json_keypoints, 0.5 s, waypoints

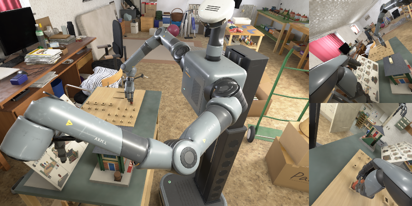R 366 -494 57, 0 1 -100, 34 94 1, 11, tips 17 34 123, 25 62 124, 6 61 124, -13 40 62. L 657 223 403, 4 -26 -96, -12 96 -26, 96, tips 17 13 122, 29 -106 123, 6 -107 125, -18 -107 121. Base. Camera 475 682 829, -20 -80 -57, -97 23 1
{"right": {"points": [365.5, -495.4, 177.4, 360.6, -508.6, 57.2, 370.9, -479.8, 57.5], "thumb": [16.5, 34.2, 122.6], "index": [24.8, 61.6, 124.4], "middle": [5.6, 61.0, 123.8], "ring": [-13.2, 40.5, 62.2]}, "left": {"points": [652.3, 254.6, 519.3, 649.5, 278.9, 388.3, 664.0, 167.9, 418.7], "thumb": [16.9, 12.7, 121.9], "index": [29.1, -106.0, 123.5], "middle": [5.6, -106.9, 124.6], "ring": [-18.0, -107.0, 121.0]}, "base": [0.0, 0.0, 0.000]}

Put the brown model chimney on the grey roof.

{"right": {"points": [365.7, -495.2, 188.1, 362.6, -503.4, 68.0, 369.3, -484.6, 68.2], "thumb": [18.9, 51.1, 116.4], "index": [23.8, 52.6, 121.7], "middle": [5.6, 53.2, 120.5], "ring": [-13.3, 41.5, 57.3]}, "left": {"points": [652.1, 255.1, 519.3, 649.4, 279.4, 388.3, 663.8, 168.4, 418.8]}}
